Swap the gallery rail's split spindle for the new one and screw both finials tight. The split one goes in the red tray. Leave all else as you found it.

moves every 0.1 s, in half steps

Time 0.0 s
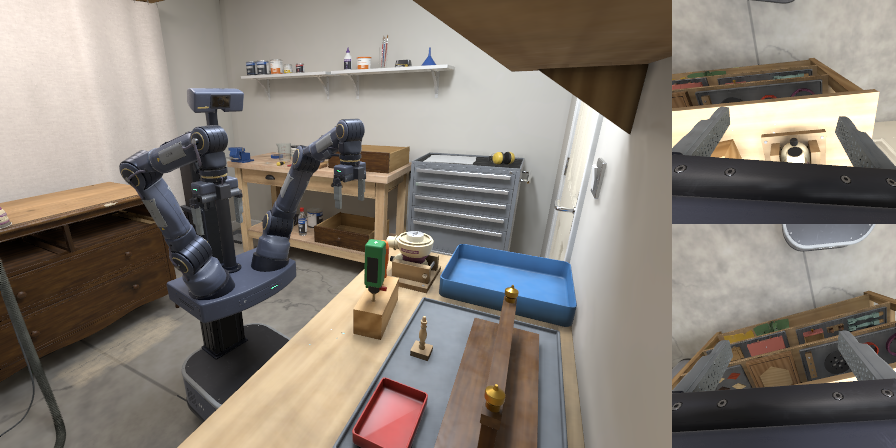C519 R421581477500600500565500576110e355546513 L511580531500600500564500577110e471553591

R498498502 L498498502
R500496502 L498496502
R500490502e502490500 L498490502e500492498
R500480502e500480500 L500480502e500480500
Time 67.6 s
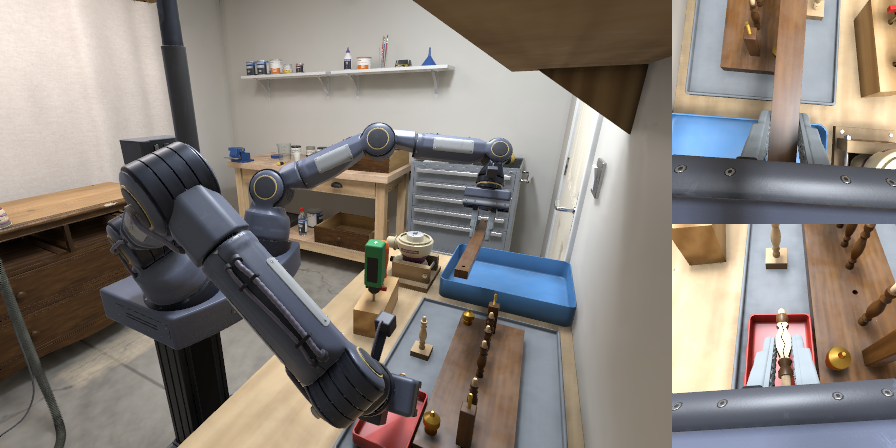C519 R524615370538566565588495454015e449524359 L592586464476587458413499549026e529528505

R486502498516508510500
R492500498
hold
R498498502500500500500
hold
R498502502
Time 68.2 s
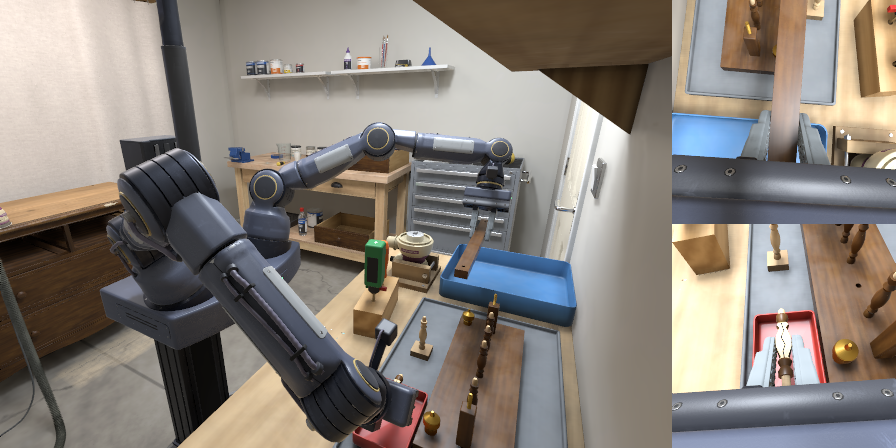C519 R523616369537564567587500451015e448526358 L592586464476587458413499549026e529528505

R498516500
R498534500
R498550500
R498556500498502500500
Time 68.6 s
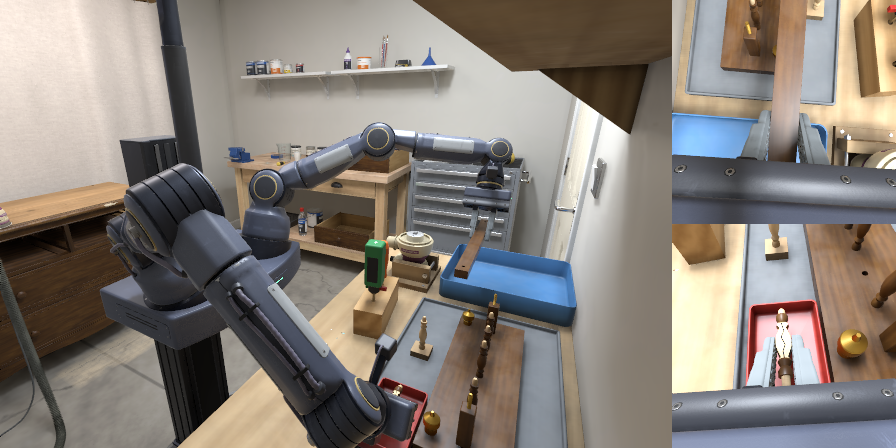C519 R523624369537564567587500451015e450530357 L592586464476587458413499549026e529528505

R496548500
R496530500
R498516502
R498504502
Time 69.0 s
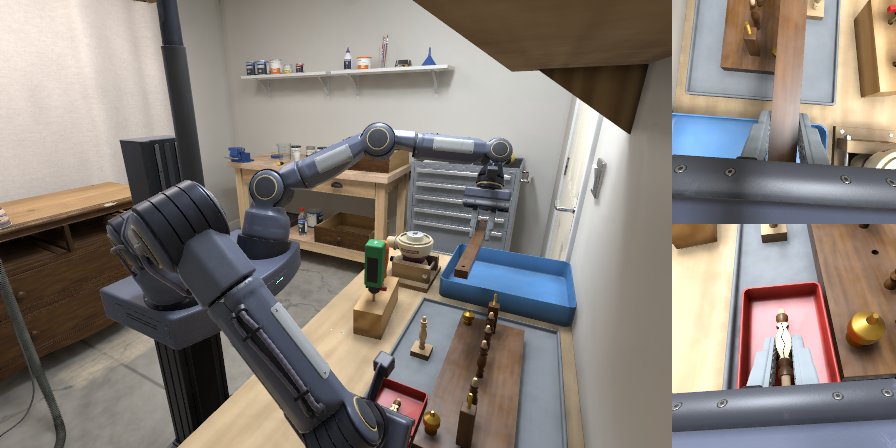C519 R522630369538564566587500451015e451535355 L592586464476587458413499549026e529528505

hold
hold
R498498500500500500521
hold
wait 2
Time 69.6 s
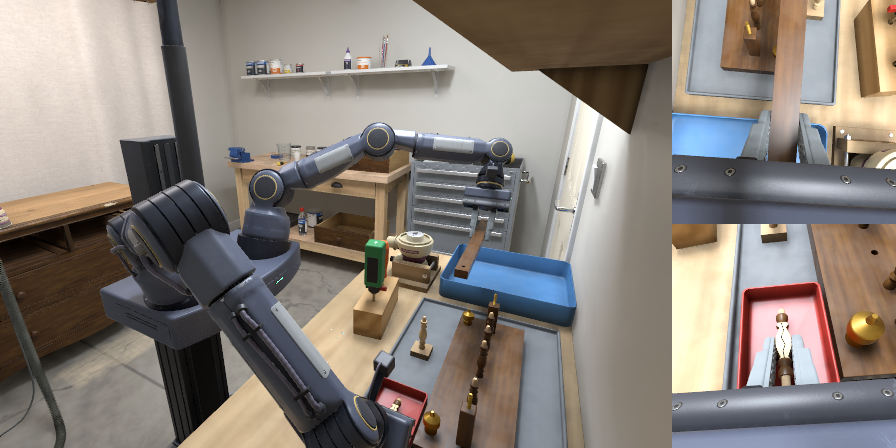C519 R522630369538565566587500451015e451535355 L592586464476587458413499549026e529528505

hold
hold
R498496500
R496478496
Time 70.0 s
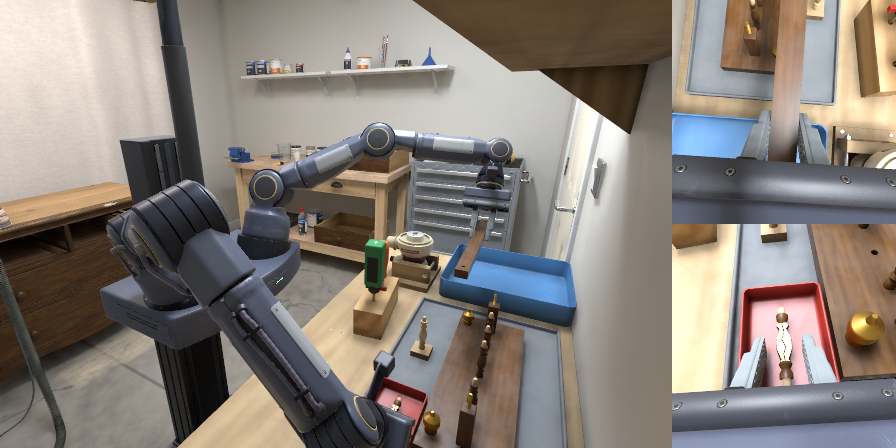C519 R522629369538565566587500451036e451535356 L592586464476587458413499549026e529528505

R492454492
R492426490496498500500
R494414496490496500506
R508432518478492500500
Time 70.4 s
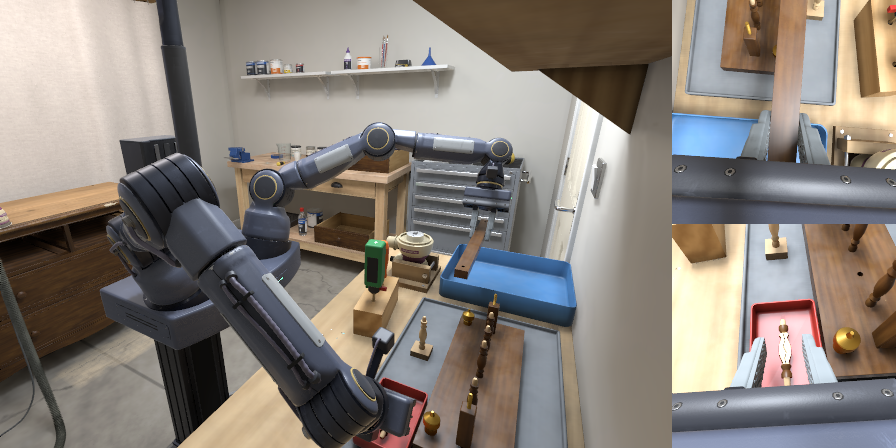C519 R522617368537567565587498452036e448525358 L591586464476587458413499549026e529528505

R518462542470490502500
R528484556466488504500
R530490558464486504500
R528492554464486506500
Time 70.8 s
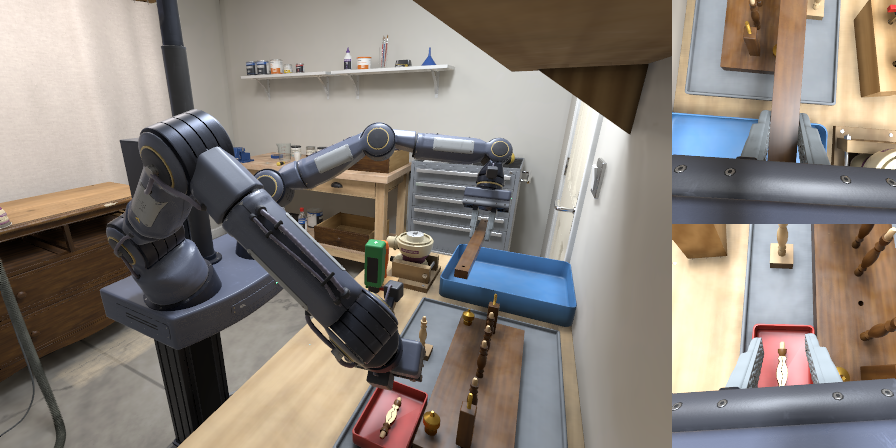C519 R527612377531581551591490461042e452514370 L592586464476587458413499549026e529528505

R526490554466486506500
R526488554466486506500
R528488554466484506500
R528488554466484508500
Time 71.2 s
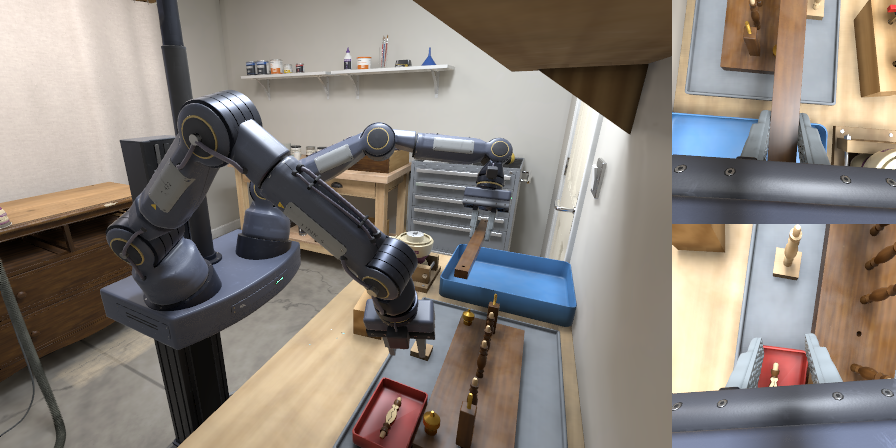C519 R533610388522592532595486474042e459508386 L592586464476587458413499549026e529528505

R528490554466484510500
R526490556466484510500
R526488554468484510500
R526486554468482512500
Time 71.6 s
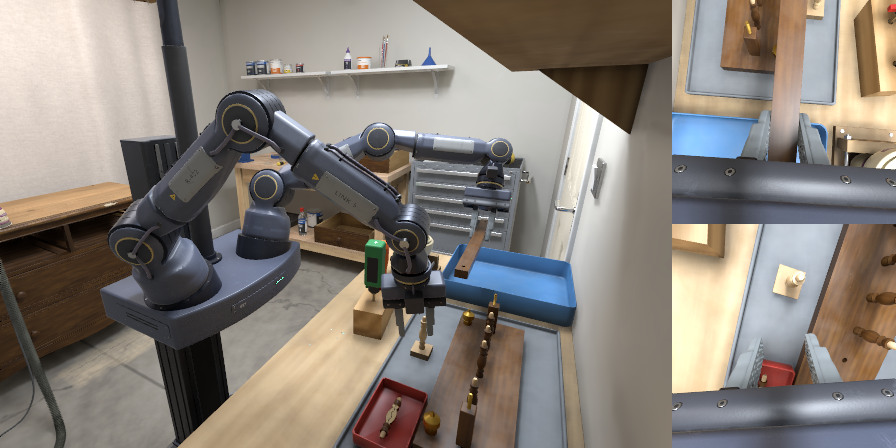C519 R539608400513598512599488488042e466507405 L592586464476587458413499549026e529528505

R526486552468482512500
R526486552470484512500
R522488546474486512500
R516490536480488510500
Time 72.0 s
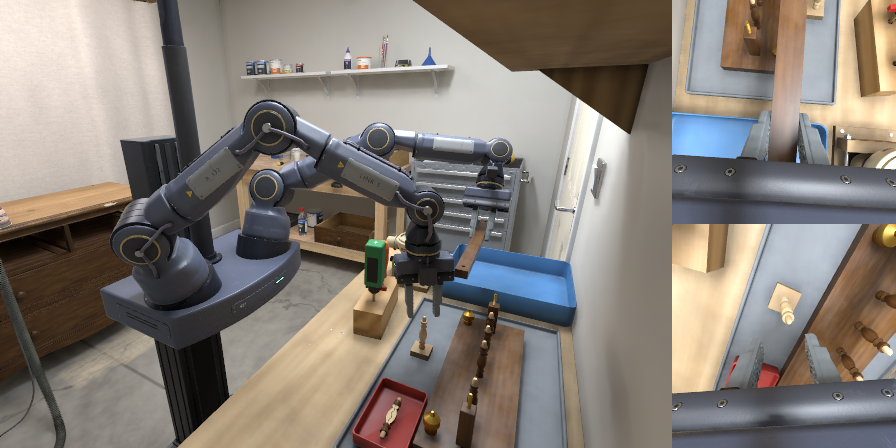C519 R544605410504600492600496501042e471512421 L592586464476587458413499549026e529528505

R510492524486490508500
R504496512492496504500
hold
hold
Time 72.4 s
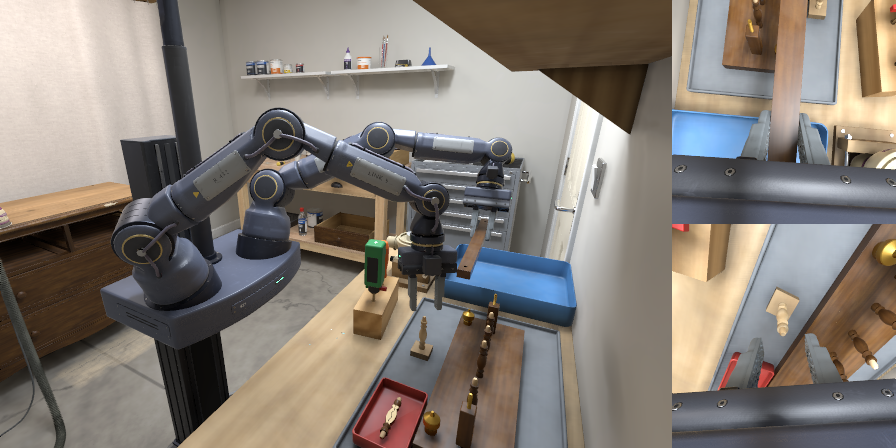C519 R546604413501599485600500505042e473515426 L592586464477587457412500548026e529527506

R498498500
R498502500
R498520500
R498544498
R496568496500498502500
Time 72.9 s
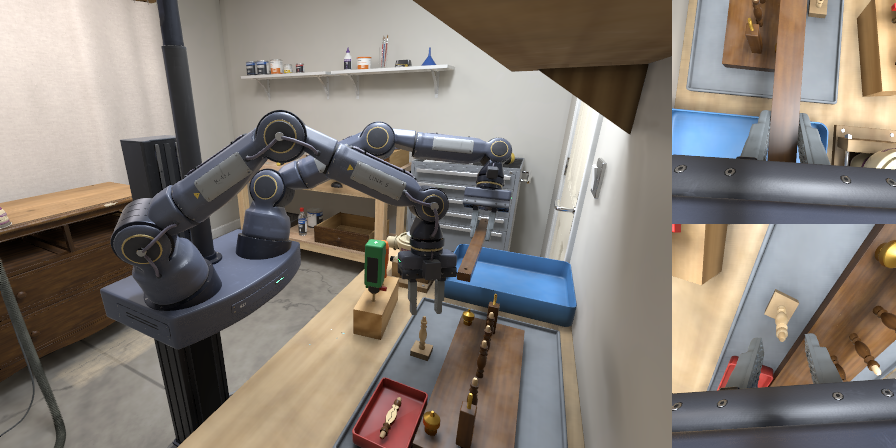C519 R546609414501599485600499505042e474516426 L592586464477588458412500548026e529527505

R496578496
R494570498502498500500
R496550498502498500500
R496522498
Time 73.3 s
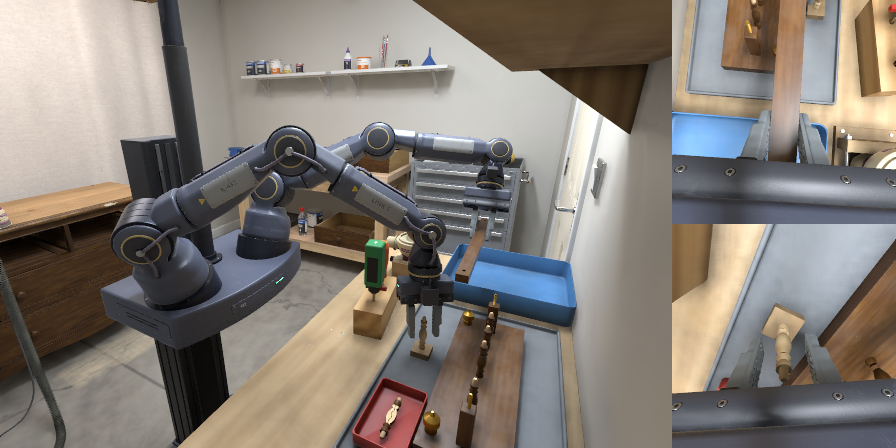C519 R546622413501599485600500507042e478523426 L592586464476587458413499549026e529527505

R496508498
hold
R498498498500500500460
R498498500500500500460
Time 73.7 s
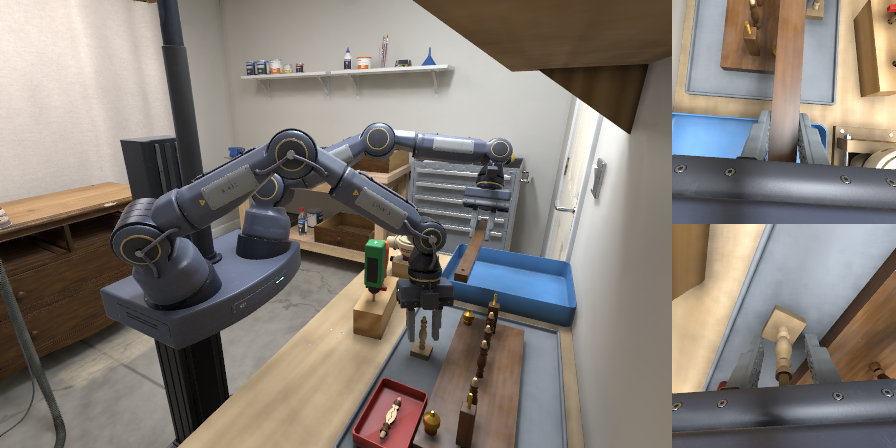C519 R546623413501599485600500507042e478524426 L592586464476587458413499549026e529528505

R498498500500500500460
hold
hold
R496498498500500498469
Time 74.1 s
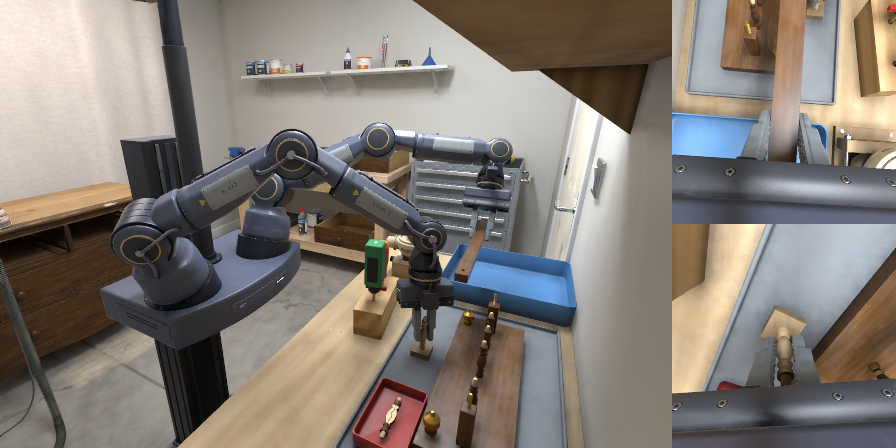C519 R546623413501599485600500507016e478524426 L592586464476587458413499549026e529528505

hold
R496498500500500500500
R498498500
hold
